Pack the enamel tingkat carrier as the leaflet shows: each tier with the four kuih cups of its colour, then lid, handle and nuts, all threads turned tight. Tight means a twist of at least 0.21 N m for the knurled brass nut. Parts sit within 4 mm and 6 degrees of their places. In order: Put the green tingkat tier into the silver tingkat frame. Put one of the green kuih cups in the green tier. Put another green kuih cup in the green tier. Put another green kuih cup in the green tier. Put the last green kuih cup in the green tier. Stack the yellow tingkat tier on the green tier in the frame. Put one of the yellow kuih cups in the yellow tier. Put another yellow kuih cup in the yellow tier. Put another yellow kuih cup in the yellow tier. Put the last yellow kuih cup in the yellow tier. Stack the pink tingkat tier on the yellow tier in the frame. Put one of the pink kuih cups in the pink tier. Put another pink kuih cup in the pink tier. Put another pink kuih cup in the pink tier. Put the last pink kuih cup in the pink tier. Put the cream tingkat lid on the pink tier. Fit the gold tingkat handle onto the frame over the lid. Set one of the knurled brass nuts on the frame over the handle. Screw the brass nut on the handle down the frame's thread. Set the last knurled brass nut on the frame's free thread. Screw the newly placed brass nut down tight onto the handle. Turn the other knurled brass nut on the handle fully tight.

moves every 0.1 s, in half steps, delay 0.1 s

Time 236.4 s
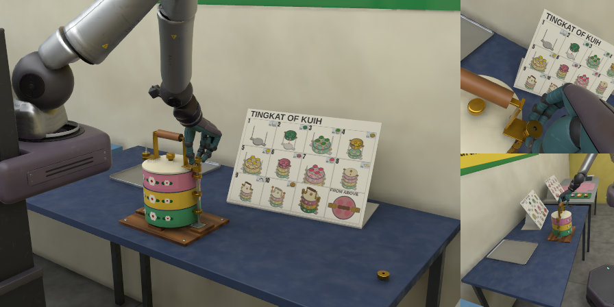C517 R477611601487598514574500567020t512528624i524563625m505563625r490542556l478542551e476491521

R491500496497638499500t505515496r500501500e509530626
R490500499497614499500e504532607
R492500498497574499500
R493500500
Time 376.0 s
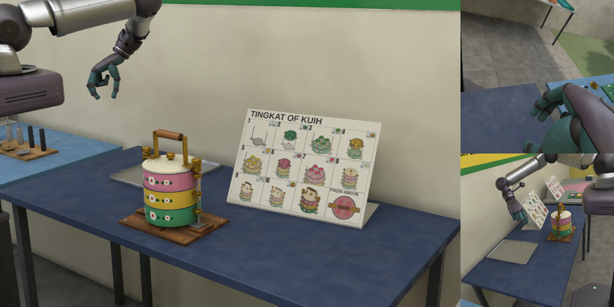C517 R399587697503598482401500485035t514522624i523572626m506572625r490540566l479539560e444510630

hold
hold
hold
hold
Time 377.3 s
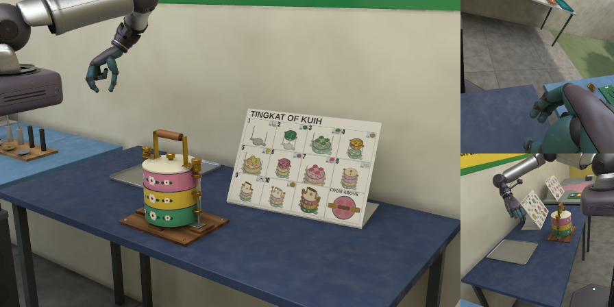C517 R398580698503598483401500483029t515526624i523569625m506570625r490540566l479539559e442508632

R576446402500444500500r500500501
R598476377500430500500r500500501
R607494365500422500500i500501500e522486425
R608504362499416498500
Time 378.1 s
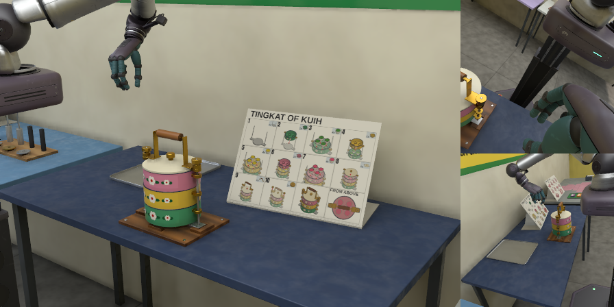C517 R428573662514599491443501418031t515524625i523570626m506570626r490540566l479539560e445495611

R571506405497406499500e475436440
R561504416499406498500e483454433
R556504426499406498500e484464428
R546504437499406498500
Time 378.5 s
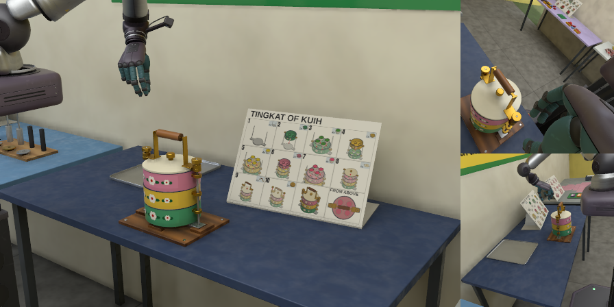C517 R440574647517599499492501400031t515524625i523570626m506570626r490540566l479539560e441483601

R539504446499406498500
R535504453499406498500
R534502456499408498500e469466411
R534502456499408498500e464470398
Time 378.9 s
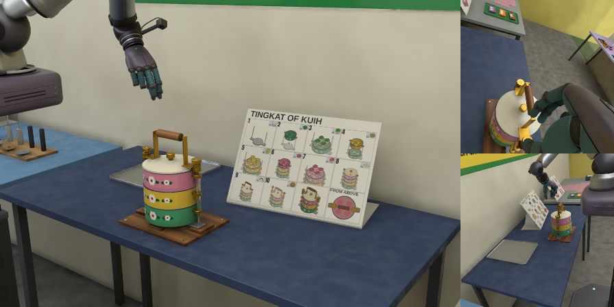C517 R447575639516598508543500410031t515524625i523570626m506570626r490540566l479539560e438477589

R531502455500408500500e455472387
R531500455500406500500e442474378
R531500458500406500500e431478371
R532502457502408499500
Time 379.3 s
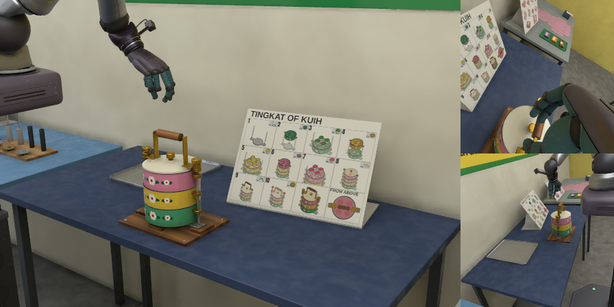C517 R452576632509599514582500443031t515524625i523570626m506570626r490540566l479539560e431472571

R532502457502408499500
R532502457502408499500
R533500459502406499500e410492405
R533502459502406499500
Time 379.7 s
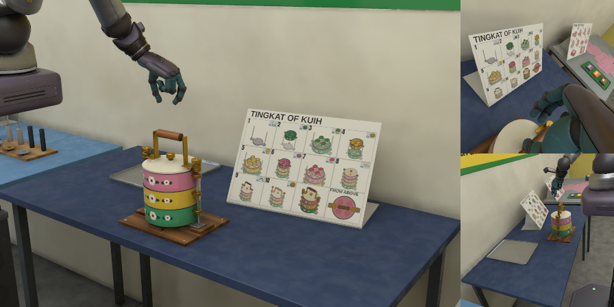C517 R458576626501599517600501492031t515524625i523570626m506570626r490540566l479539560e418469552

R534502460502408499500
R532502464503416498500
R532500469503426498500e484416615
R533496473505432497500e504430629
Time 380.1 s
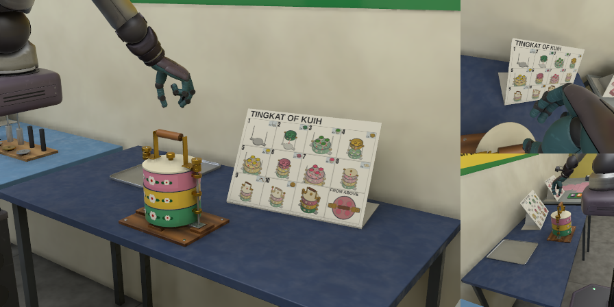C517 R462578619492599515591501541031t515524625i523570626m506570626r490540566l479539560e407464548

R533494470502426496500e522462606
R532494464502418499500e538496563
R532498460500412500500
R531502458499410503500
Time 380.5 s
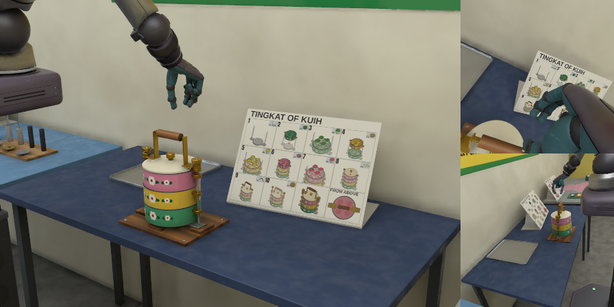C517 R468577615488599512566499575031t515524625i523570626m506570626r490540566l479539560e409456565

R529504459498408501500
R529508459498408501500
R528518462498410501500
R528536464498414501500
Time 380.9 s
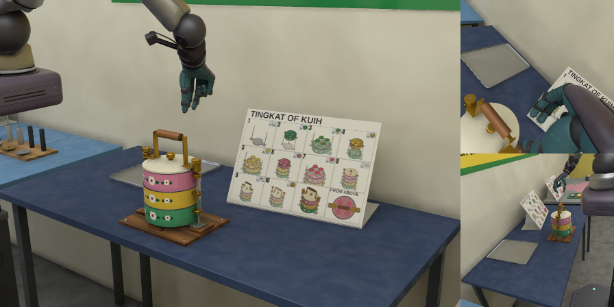C517 R473578608484599504520499598031t515524625i523570626m506570626r490540566l479539560e419462566

R523568469498426501500
R518598475500440500500
R511616484500460500500
R505616492500478500500
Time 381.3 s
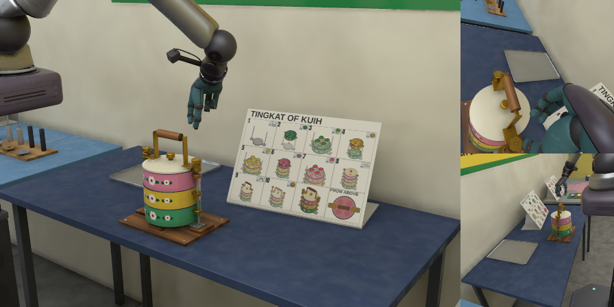C517 R477589602483599497479500598031t515524625i523570626m506570626r490540566l479539560e432476565

R501596497
R497572499
R496540500
R497518499
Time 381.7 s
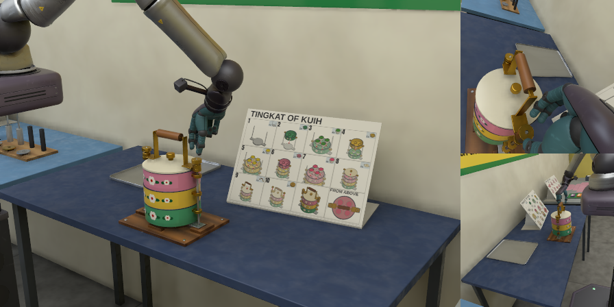C517 R478605602483598495473500596031t515524625i523570626m506570626r490540566l479539560e440489565

hold
R497500499
hold
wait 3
Re496510479
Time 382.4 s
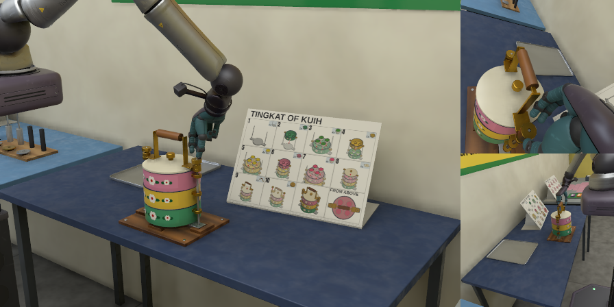C517 R478606602483598495473500596031t515524625i523570626m506570626r490540566l479539560e440490565

Re491520459
Re487530440
Re484534435
Re484540435
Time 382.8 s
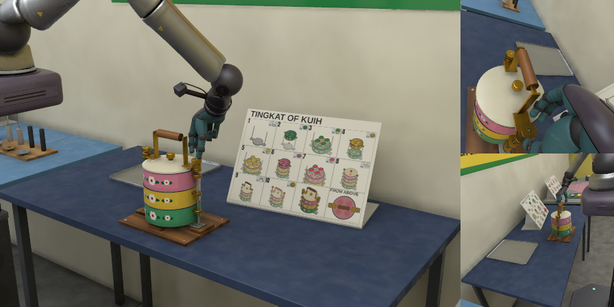C517 R478606602483598495473500596031t515524625i523570626m506570626r490540566l479539560e439493560

Re484542439
hold
hold
hold
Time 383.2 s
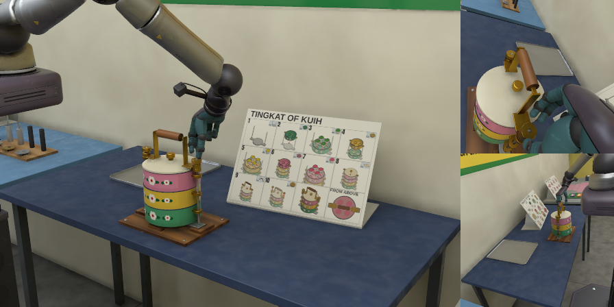C517 R478606601483598495473500596031t515524625i523570626m506570626r490540566l479539560e437499550

hold
R498500501
R498508501
R497520502
R497528502500498500500
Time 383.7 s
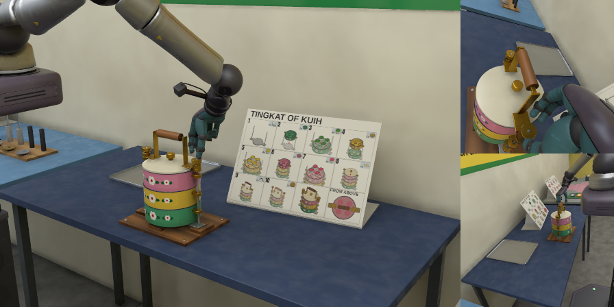C517 R478606602483598495473500596031t515524625i523570626m506570626r490540566l479539560e437500550

R497530502
R497520502
hold
hold
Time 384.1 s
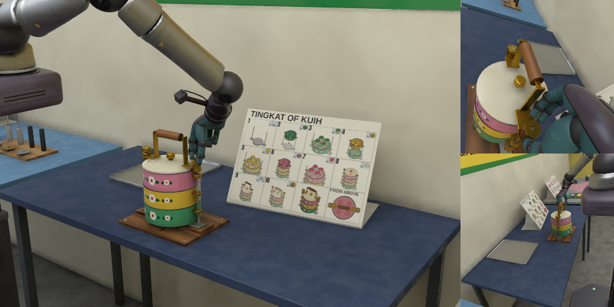C517 R478611602483598495472500596031t515524625i523570626m506570626r490540566l479539560e438503550

R497500499
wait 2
R497500499500504500500t500506500i500494500m500494500
R497500499500506500500
R497500499500510500500t500506500i500493500m500494500
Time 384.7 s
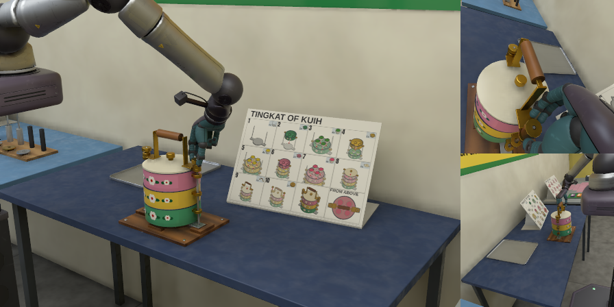C517 R478611602483598495472500596028t515525625i523569626m506568626r490540566l479539560e438503550

R497500499500512500500t500505499i500497499m500498499l500500499
R497500499500514500500t501515496i499493498m500494497r500500497l500500498
R497500499500520500500t502523492i498489496m500490495l501500497
R497498499502542499500t503524491i498488496m500489495r500500497
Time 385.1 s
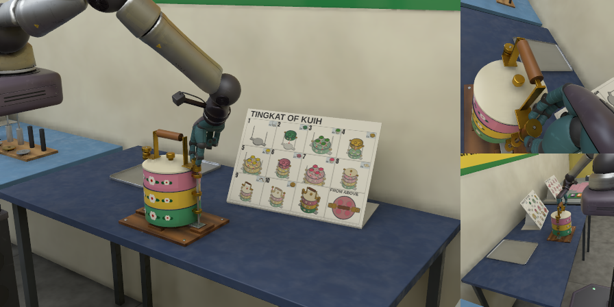C517 R478612602483598496478500598021t515528625i524565626m506564625r490540565l479539559e437503549

R497498499502568499500t504525491i498487496m499488495r500500497l501501497
R496498498500588500500i498487496r500500497
R496498498500598500500t505526491m499488495r500500497l500500498
R498498497500600500500r500500497l500500498
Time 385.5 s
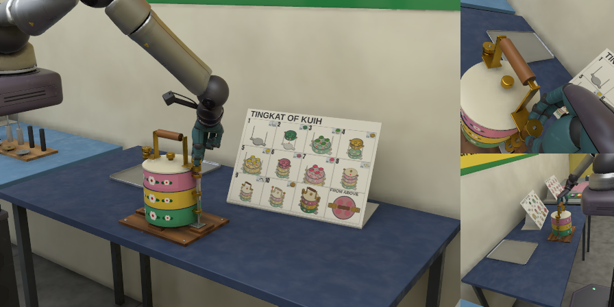C517 R477612602483598502509500600019t514529624i524563625m506563625r490540561l479540555e433499544

R499498498500600500500t506525491i498488496l500500498
R497498499500600500500t506524492m500489496r500501497l500501498
R497498499499602498500
R496498498499602498500t506523492i498490496m500490496l500501498
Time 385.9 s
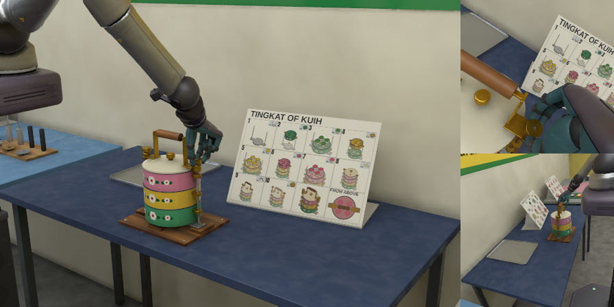C517 R477612602486598511561500579019t513529624i524563625m505563625r490540558l479540553e426494538

R496498498499600498500t506522493i498490497r500501499
R497498499500600500500m500491496l500501499
R496498500500600500500t506521493r499502499
R496498500500600500500i498490497
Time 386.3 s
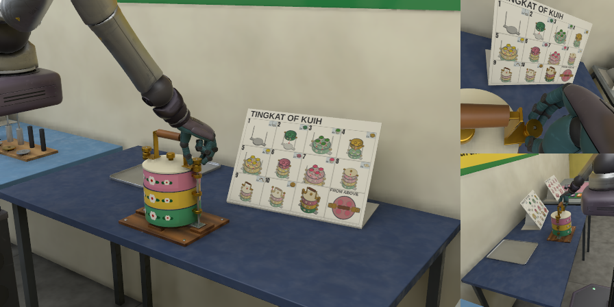C517 R477612602494598517594500534019t513529624i524563625m506563625r490541556l478541551e422493535

R496498500497596499500e534534517
R497498502497568499500t506520494
R498498501497538499500
Rt506521494
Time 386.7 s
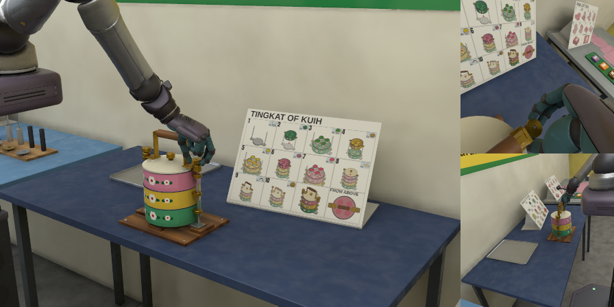C517 R477612601503598518598500482020t514529624i524564626m506563625r490543556l478542551e426498537

hold
hold
hold
hold
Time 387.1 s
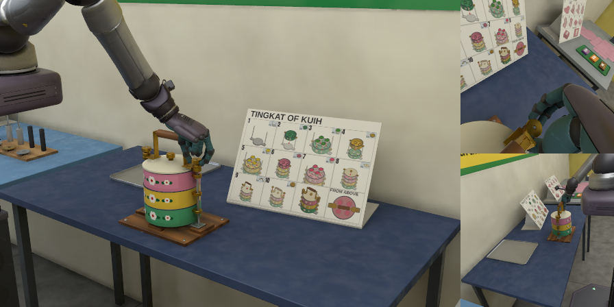C517 R477612601504598517597500477020t515529625i524564626m506563625r490543556l478542551e427499538

Rt504520494m500492497
hold
Rt502510498i499495499m500496499
R498498501500496500500t501500500i501500500m499500500
